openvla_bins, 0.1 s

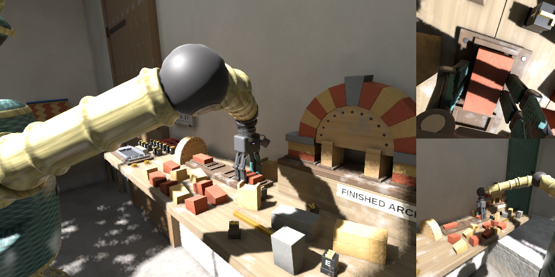R 146 128 941, 7 97 23, -82 19 -54, 62. Camera 1246, -7 -97 -23

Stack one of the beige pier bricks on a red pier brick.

128 124 126 128 128 128 141
